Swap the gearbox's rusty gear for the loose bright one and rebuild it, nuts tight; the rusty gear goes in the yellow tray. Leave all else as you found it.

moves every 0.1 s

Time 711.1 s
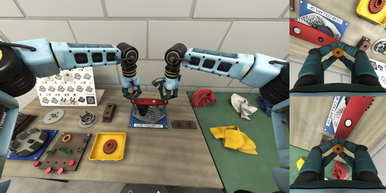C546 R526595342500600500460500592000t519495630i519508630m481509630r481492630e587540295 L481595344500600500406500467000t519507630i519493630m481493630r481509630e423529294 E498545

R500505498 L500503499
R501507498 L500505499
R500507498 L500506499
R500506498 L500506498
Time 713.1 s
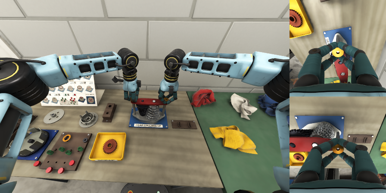C546 R526600342500600500599500487000t520495630i519508630m481509629r481493630e586536295 L481600345500600500533500594000t519506630i519493631m481494630r481509630e420540298 E498545

R500502499500568500500 L500500499500571500500e500505501
R500502499499569500500 L500501499500571500500
R500502498499569500500 L500500499500571500500
R500502498500568500500e494491499 L500500499500572500500
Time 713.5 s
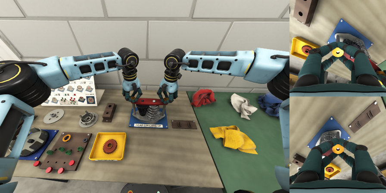C546 R527600342500600500561500421000t520495630i519508630m481509629r481493630e585533294 L481600345500600500592500540000t519506630i519493631m481494630r481509630e420542299 E498545

R499502498500568500500 L500500499500572500500
R499501498500568500500 L500500499500572500500
R499502498500568500500 L500501499500572500500
R499501498500568500500 L500500499500572500500
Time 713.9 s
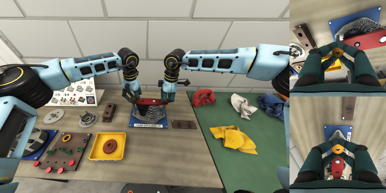C546 R526600342500600501488501401000t520495630i519508630m481509629r481493630e584530293 L481600345500600500592500460000t519506630i519492631m481493630r481509630e419544299 E498545

R499501498500568500500e492489499 L499500499500571500500
R499501499500568500500 L499500499500571500500
R499501499500568500500 L500500499500571500500
R499501499500568500500 L500500499500572500500
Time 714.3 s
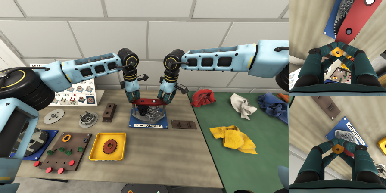C546 R527600342500600501422501438000t520495630i519507630m481509629r481493630e582526292 L481600345500600500533500406000t519506630i519492631m481493630r481509630e419546299 E498545

R499501499500568501500e496497500 L500500499500572500500
R499501499500568501500 L499500499499572500500
R499500499500565501500 L499499499499568500500e501501500
R499494499500547500500 L499493499500549500500
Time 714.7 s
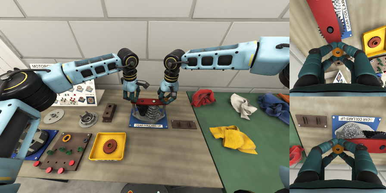C546 R526600342500600500400500510000t520495630i519507630m481509629r481493630e580524291 L481600345500600500454500411000t519506630i519492631m481493630r481509630e419548300 E498545

R499488499500526500500 L499487499500527500500
R499487499 L499486499
Rt499508496
Lt499493497i500514494m500510496r500488495
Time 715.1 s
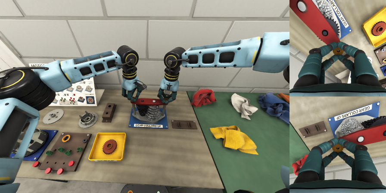C546 R526598341500600500405500532000t520496630i519508630m481508629r481493630e580522289 L481597344500600500434500425000t519506630i519494631m481495629r481507630e419546298 E498545

Ri500488495 Li500512494m500509496
Rm500493497 Lr500489495
L500501500
hold
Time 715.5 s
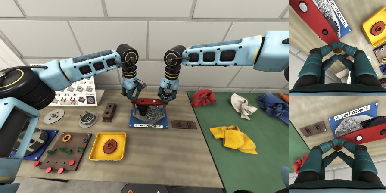C546 R527597342500600500405500532000t519496630i519508630m481507629r481495629e580522290 L481596344500600500434500425000t519506630i519494630m481495630r481506630e419546299 E498545

hold
R500500498
Lt500496498i500508496m500506497r500493497
R500500499t500501500i500497499m500501501r500501500 Lt500499500i500503499m500501500r500498499
Rr500501500 Lt500500499
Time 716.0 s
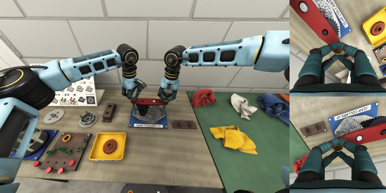C546 R527597342500600500405500532000t519496630i519508631m481508629r481494630e580522290 L481596344500600500434500425000t519506630i519494631m481494630r481507630e419546299 E498545

Ri500498499r500500499
Ri500497499r500501500 Lt500499499i500503498m500501499
Lm500502499
R500499499500488500500t500501499i500498499r500501500 L500500499500488500500t500499500i500502499m500501499r500498499
R500499499500466500500t500496499i500502499m500502500r500497500 L500500499500466500500t500503501i500497500m500497500r500503500
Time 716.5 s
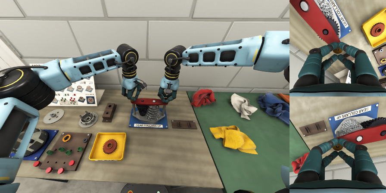C546 R527597342500600500403500525000t519495631i519509631m481508630r481494630e580522290 L481596344500600500439500421000t519508630i519494630m481493630r481507630e419546299 E498545

R500500499500446500500t500490500i500506500m500506501r500493501 L500500499500445500500t500507501i500492501m500492501r500507501
R500500499500434500500t500490501i500507501m500507501r500492501 L500499499500433500500t500508501i500491501m500491501r500508501
R500500499500430500500i500506501m500505501 L500500499501430500500
R500501498500429500500 L499500498501429500500i500496500m500497500
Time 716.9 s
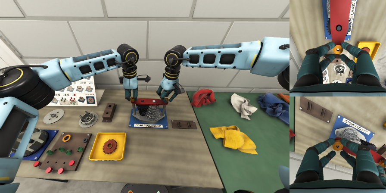C546 R527597342500600500411500454014t519485631i519515631m481514631r481486631e583526291 L481596344500600500509500400014t519515631i519485631m481485631r481515631e419545299 E498545

R500502498500429499500i500501500r500498500e503511505 L499501498500429500500i500499500e501494499
R500502498500429499500 L499502498500428500500
R500502499500429500500 L500502499500428500500
R500502499500429500500 L500502499500428500500
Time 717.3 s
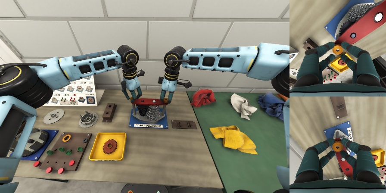C546 R527598342500600500473500404015t519484631i519515631m481515631r481485631e584530293 L481597344500600500579500439015t519516631i519485631m481485631r481515631e420543299 E498545

R500502499500429500500 L500502499501428500500
R499502499500429500500e502510503 L499502499501428500500t500499500
R499502499500429500500 L499502499501429500500
R500503498500429500500 L499502498500429500500e503494499
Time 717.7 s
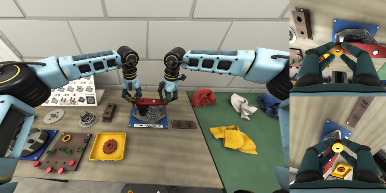C546 R527599342501600500552499415015t519484631i519515631m481515631r481485631e585534294 L481598344500600500599500517014t519515631i519485631m481485631r481516631e420542298 E498545

R500502499500429500500 L500502498500429500500
R500502499500428500500 L500502499500428500500
R500501499500428501500e502508502 L500502499500428500500
R500501499500429501500 L499502499500428500500
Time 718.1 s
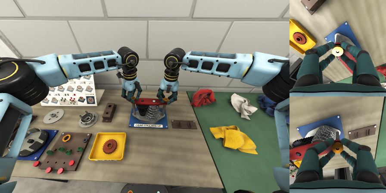C546 R527599342500600500598500480015t519484631i519515631m481515631r481485631e586537295 L481599344500600500554500584014t519515631i519485631m481485631r481516631e420540298 E498545

R499500498500429500500 L499501499500429500500
R499500498500429500500 L500500498500429500500
R500500499500429500500e500506502 L500500498500428500500e504491498
R500500499500429500500 L500499499501428500500
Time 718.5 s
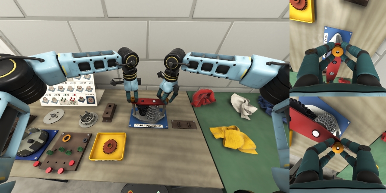C546 R527600342500600500581500558015t519484631i519515631m481515631r481485631e587540295 L481599344500600500475500597014t519515631i519485631m481485631r481516631e421537297 E498545

R500499499500429500500 L500500499501428500500
R500499499500429500500 L499499499500429500500
R500499499500429500500 L499499499500429500500
R500500499500428500500e500506502 L499499499500428500500
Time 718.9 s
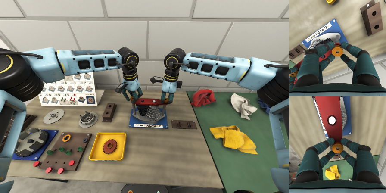C546 R527600342500600500513500599015t519484631i519515631m481515631r481485631e588542296 L481599344500600500412500548014t519515631i519485631m481485631r481516631e422534297 E498545

R500500499500428500500 L500499499500428500500
R500499499500429500500 L500500498500428500500
R500499498500441500500 L500500498500441500500
R499499499500463500500 L500500499500463499500
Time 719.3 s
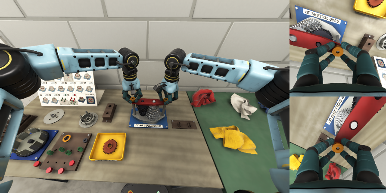C546 R527600342500600500441500581015t519484631i519515631m481515631r481485631e588544296 L481600344500600500403500474014t519515631i519485631m481485631r481516631e423531296 E498545

L499499499
R499500499
R499500499500499500500 L499499499500499500500
hold
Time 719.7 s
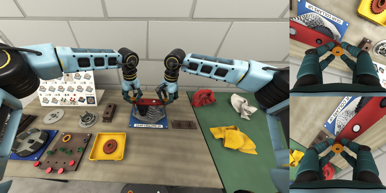C546 R527600342500600500435500576015t519484631i519515631m481515631r481485631e588544296 L481600344500600500406500466014t519515631i519485631m481485631r481516631e423531295 E498545

hold
R500499498t500506500i500495500m500495500r500505500 Lt500494500i500506500m500504500r500494500
R500499498500504500500 L499500498501504500500
R500499498500523500500t500506500i500495500m500495500 L499500498501523500500t500494500i500506500m500504501r500494500
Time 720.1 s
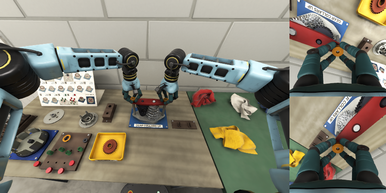C546 R527600342500600500437500577007t519489631i519512631m481511631r481488631e588544296 L481600344500600500405500468007t519511632i519488632m481488631r481511631e423531296 E498545

R500499499500545500500t500506500i500495500m500495500r500505500e497494500 L499500498500545500500t500500499i500501499m500504500r500494499
R500499499500562500500t500502500i500494500m500500499r500505500 L500500499500562500500t500498499i500503499m500501500r500497499e499508503
R500500499500569500500t499500499m500500499r500505500 L500500499500569500500t500494497i500509496m500506497r500492496
R500500499500571500500t499502499i500496499m500498499 L500500499500572500500t500490496i500515493m500511494r500487493
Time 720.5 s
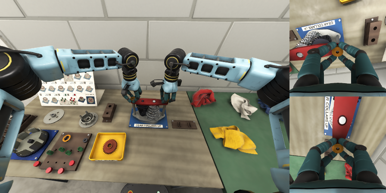C546 R527600342500600500499500600003t519490632i519509632m481512631r481491632e588542295 L481600344500600500406500535002t519508630i519490631m481491630r481508631e422533296 E498545

R500500499500571500500t500507497i500493496m500491497r500507497 L500499498500572501500t500489495i500518492m500514493r500484492
R500500499500572500500t500512495i500487493m500485494r500512493 L500499498500572501500r500486493
R500500499500572500500t500514494i500483491m500482492r500516491e497492499 L500499498500572500500i500515493
R500499498501572500500t499511495 L499499499500573500500
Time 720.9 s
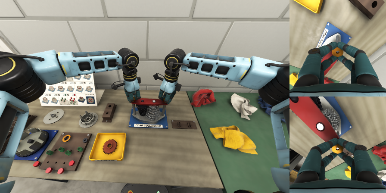C546 R527600342500600499573500569000t519495630i519507631m481506630r481493630e587541295 L481600344500600500463500593000t519506629i519492630m481493629r481507630e421536297 E498545

R500499498501572500500 L499498499500573500500
R499498498500572500500 L499499498500572500500
R500499499500572500500 L499499498500572500500
R499498499500572500500 L499499498500572500500e500506502
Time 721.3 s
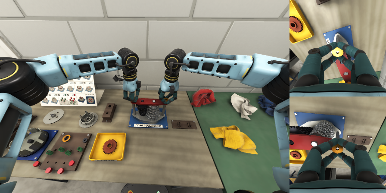C546 R527600342500600500600500493000t519495630i519507631m481505630r481494630e587538294 L481600344500600500544500590000t519506629i519492630m481493629r481507630e420539298 E498545

R499499499500572500500 L499499499500572500500
R499499499500572500500e495490499 L499499499500572500500
R500499499500571500500 L499499499500572500500
R500499499500571500500 L499499499500572500500
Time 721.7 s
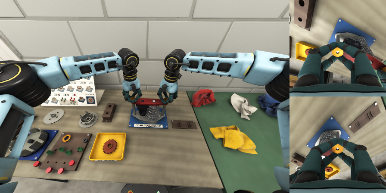C546 R527600342500600500563500422000t519495630i519507631m481505630r481494630e586536294 L481600344499600500596501529000t519506629i519492630m481493629r481507630e420541298 E498545

R500498499500572500500 L499499499500573500500
R500499499500572500500 L499499499500573500500
R500499499500572500500e493490499 L499499499500572500500
R500499499500572500500 L499499499500572500500
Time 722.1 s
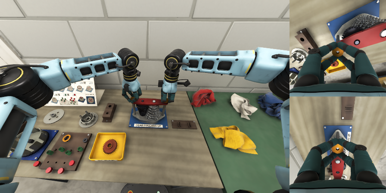C546 R527600342500600500485500401000t519495630i519507631m481505630r481494630e585533293 L481600344500600500586501448000t520506629i519492630m481493629r481507630e419544299 E498545

R500499499499572500500 L499499499499572500500
R500499499500572500500 L499499499499572500500e501503501
R500499499500572500500 L499499499500572500500
R500499499500572500500 L499499499500572500500
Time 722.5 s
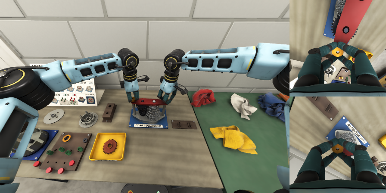C546 R526600342500600500417500444000t519495630i519507631m481505630r481495630e583529293 L481600344500600500520500402000t520506629i519492630m481493629r481507630e419546299 E498545

R500499499500571500500e492488497 L500499499500573500500
R500499498500571500500 L500499499500573500500
R500499498500568500500 L500499499500569500500
R500499498500549500500 L499499499500549500500
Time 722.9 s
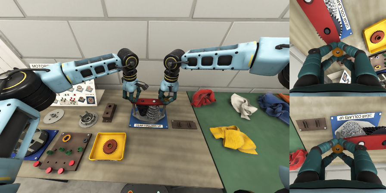C546 R527600342500600500402500521000t519495630i519507631m481505629r481495630e581525291 L481600344500600500442500418000t520506629i519492630m481493629r481507630e419547299 E498545

R500498498500527500500
L500499499500510500500
Rt499508496i500487493m500489494r500511494
Rt499509496i500485493m500488494r500513494
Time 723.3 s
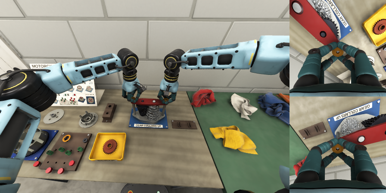C546 R527600342500600500406500535000t519495630i519507631m481505630r481495630e580524291 L481600344500600500431500428000t520506629i519492630m481493629r481507630e419548299 E498545

hold
R500496498501496500500t499508497i500487494m500490495r500511495 L499496499500495500500t499494497i500513493m500509495r500488494
R500492498501489500500t499501499i500495497m500497498r500503498 L499492499500488500500t499500499i500505497m500502498r500496497
R500490498500474500500t499493500i500504499m500506500r500494500 L500490499500474500500t499507501i500496500m500495501r500505500
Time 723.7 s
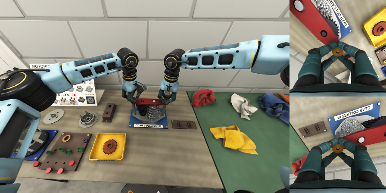C546 R527600341500600500404500528000t519494630i519509631m481507630r481493630e581524290 L481600344500600500436500423000t519508630i519492630m481492629r481508630e419548299 E498545

R500491498500456500500t499490501i500507500m500509501r500491501 L500491498501456500500t499508501i500493501m500492502r500508501
R499492498500441500500t499490501i500507500m500509501r500491501 L499493498501441500500t499507501i500492501m500492502r500508501e502491499
R499497498500434500500t499493500i500506500m500507501r500493500 L499497497500432500500r500506501
R500501500500431500500t500498500i500502500m500503501r500497500 L499500499500430500500t500501500i500498500m500498500r500502500
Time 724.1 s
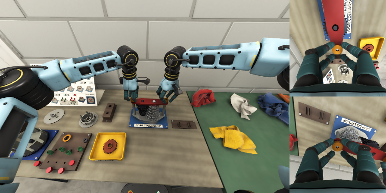C546 R527598342500600500406500465017t518483631i519516631m481516631r481484631e583527292 L481598344500600500496500400016t518516631i519484631m481485631r481516631e419545299 E498545

R500502500500430500500m500500501e503511504 L500501500500430500500
R500502500500430500500t500501500i500499500m500499500r500501500 L500502500500430500500r500499500
R500502498500430500500t500501500 L500502499500429500500
R500502498500430500500 L499502498501429500500
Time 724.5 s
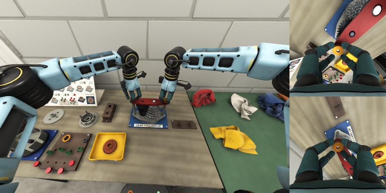C546 R527598342500600500461500408015t518484631i519516631m481515631r481484631e584530293 L481598344500600500570500428015t519516631i519484631m481485631r481515631e419544299 E498545

R499502498500429500500 L500502498501429500500
R500502499501429500500 L500502498500430500500e502494499
R500502499501430500500 L500502499500430500500
R500503499500430500500e501508503 L499502499500430500500
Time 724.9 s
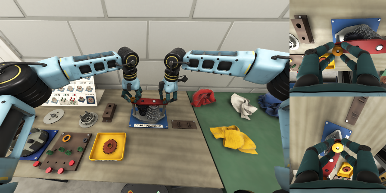C546 R527599342500600500540500408015t518484631i519515631m481515631r481485631e586534294 L481599344500600500600500501015t519516631i519484631m481485631r481515631e420542298 E498545

R500502499500430500500 L499502498501429500500
R499502499500430500500 L499501499501429500500
R499501499500430500500 L499500499501429500500
R500500498500430500500 L500500499500430500500
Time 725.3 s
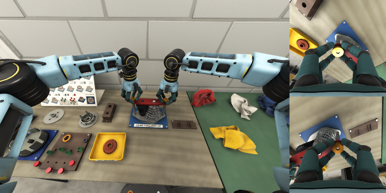C546 R527600342500600500594499466015t518485631i519515631m481515631r481485631e586537295 L481600344500600500568500574015t519516631i519484631m481485631r481515631e420540298 E498545

R500499499500430500500e501507502 L500500499500430500500e504492498
R500499499500430500500 L500500499500430500500
R500499499500430500500 L500499498500429500500
R500499498500430500500 L500499498501429500500
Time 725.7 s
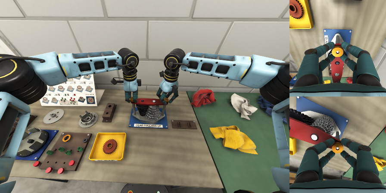C546 R527600342501600500590500544015t518485631i519515631m481515631r481485631e587539295 L481600344500600500493500600015t519516631i519484631m481485631r481515631e421538297 E498545

R500500498500429500500e500506502 L500499498501430500500
R500500499500429500500 L499499499500430500500
R500500499500430500500 L499499499500430499500
R499499499500430500500 L499499499500429499500
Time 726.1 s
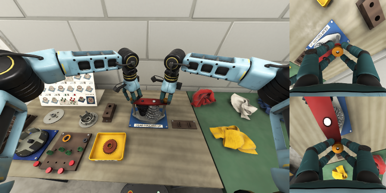C546 R527600342500600500530500595015t518485631i519515631m481515631r481485631e588542295 L481600344500600500423500564015t519516631i519484631m481485631r481515631e421535297 E498545

R499499499500430500500 L499500499500429500500
R499499499500430500500e499504502 L500499499500429500500e507489497
R500500499499430500500 L500500499500430500500
R500499499500442500500 L500499499501442500500
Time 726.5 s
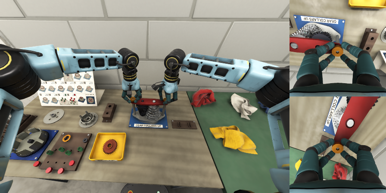C546 R527600342500600500452500588015t518485631i519515631m481515631r481485631e588544296 L481600344500600500401500488015t519516631i519484631m481485631r481515631e423532296 E498545

R500499499500463500500 L500499499500463500500
L499499499
hold
hold
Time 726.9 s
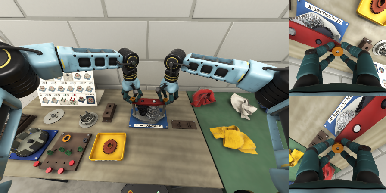C546 R527600342500600500433500574015t518485631i519515631m481515631r481485631e588544296 L481600344500600500406500466015t519516631i519484631m481485631r481515631e424530295 E498545

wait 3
Rt500505500i500495500m500495500r500504500 L500499498t500496500i500505500m500504500r500496500
R499499498500504500500 L500499498501504500500
R499499498500523500500t500505500m500495500r500504500 L500499498501523500500t500496500i500505500m500504500r500496500
R499499498500545500500t500499500i500495500m500495500r500504500 L499499499500546500500t500496500i500505500m500504500r500496500
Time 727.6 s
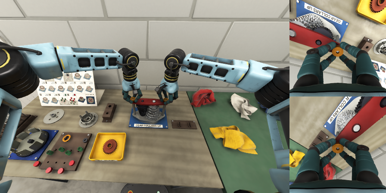C546 R526600342500600500439500579007t518489631i519512631m481512631r481488631e588544296 L481600344500600500404500473008t519512631i519488631m481488631r481512631e423530295 E498545

R500500499500562500500i500495500m500494500r500504500e497494500 L499500499500562500500t500496500i500505500m500504500r500496500
R500500499500569500500t500501500i500499500m500498499r500501500 L499500499500570500500t500496500i500501500m500504500r500501500
R500500498500571500500t500507498i500495497m500493496r500505497 L500500498500571500500t500495500i500500499m500505500r500501500
R500500498500572500500t500511496i500489494m500487493r500511494 L499500499500572500500t500495500m500505500
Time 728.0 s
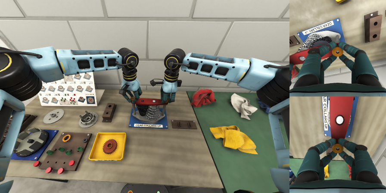C546 R527600342500600500508500600004t518489631i519509631m481510631r481491631e588542296 L481600344500600500411500545004t519509631i519489632m481491631r481512631e422534296 E498545

R500499499500572500500t500511495i500485492m500483491r500514493 L499500499500572500500t500498499i500505498m500503499r500496499
R500499498500572500500i500486493m500484492e498493499 L499500498500572500500t499494497i500513496m500509496r500489496
R499499498500572500500m500485493 L499500498500572501500t499490495i500519492m500515492r500483493
R499498498500572500500 L499500498500572501500t499489494i500519491m500517491r500483492e500506502
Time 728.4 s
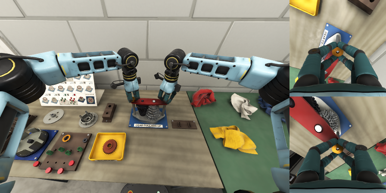C546 R526600342500600499579500562000t519492630i519507629m481508630r481493629e587540295 L481600344500600500473500596000t519506631i519492631m481493631r481508630e420537297 E498545

R499498498500572500500 L499499499500573500500t499490495i500517492
R499498498500572500500 L499499499500573500500r500486493
R499498498500572499500 L499499499501573500500
R499498498500572499500e495491499 L499499499501572500500
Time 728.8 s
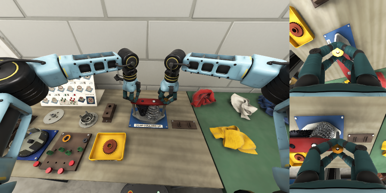C546 R527600342500600500599500484000t519493630i519506629m481507630r481493629e587539295 L481600344500600500554500584000t520503629i519494630m481494630r481507630e420540298 E498545

R499498499500572499500 L499499499500572500500
R499499499500572500500 L499499499500572500500
R499499499500572500500 L500499499500572500500
R499498499501572500500e495490499 L500499499500572500500e500504501
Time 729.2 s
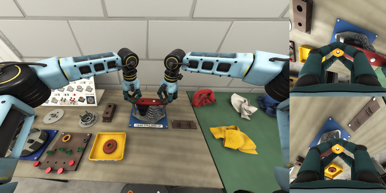C546 R527600342500600500555500416000t519493630i519506629m481507630r481493629e586536294 L481600344500600500598500518000t520503629i519495630m481494630r481507630e419542298 E498545

R499498499500572499500 L500499499500572500500
R500498499500572499500 L500499499500572500500
R500498499500572500500 L500499498500572500500
R500499499500572500500e494490498 L500499498500573500500
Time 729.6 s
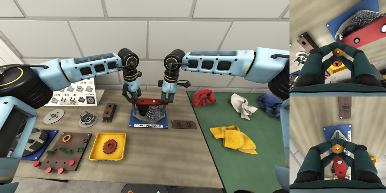C546 R527601342500600500475500403000t519493629i519506629m481507630r481493629e585533293 L481600344500600500580500439000t520503629i519495630m481494630r481507630e419544299 E498545

R500499499500572500500 L500499498500573500500
R500498498500572500500 L500499498500573500500
R500498498500572500500 L500499498500572500500
R500499498500572500500 L499499498500572500500
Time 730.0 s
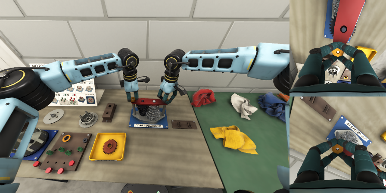C546 R527600342500600500412500453000t519493629i519506629m481507630r481493629e583529292 L481600344500600500508500400000t520503629i519495630m481494630r481507630e419546299 E498545

R500498498500572500500e490487498 L499499498500572500500e501503501
R500499498500568500500 L499499498500568500500
R500498498500549500500 L499499498500549500500
R500498498500527500500 L499499498500527500500
